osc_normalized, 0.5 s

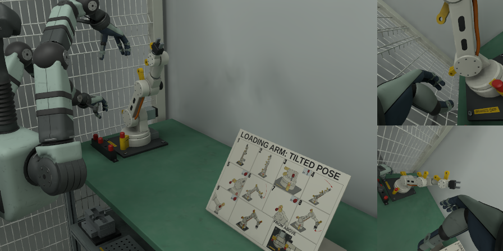R 469 13 1362, 0 0 -100, 100 0 0, 81, tips 13 -10 103, 18 89 104, 3 90 105, -11 90 102. L 642 315 1034, 41 9 -91, -87 -25 -42, 35, tips 13 -16 104, 20 -63 105, 5 -63 105, -9 -34 55. Base. Camera -455 -1053 1657, 72 58 -37, 62 -78 -1

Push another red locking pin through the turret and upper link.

[0.002, 0.000, -0.001, 0.000, 0.000, 0.000, -1.00, 0.000, 0.000, 0.000, 0.000, 0.000, 0.000, 0.000, 0.000, 0.000, 0.000, 0.000, 0.000, -0.086, 0.189, -0.233, -0.159, 0.473, 0.282, 0.14, 0.000, 0.000, 0.000, 0.000, 0.000, 0.000, 0.000, 0.000, 0.000, 0.000, 0.000, 0.000, 0.000, 0.000, 0.000]
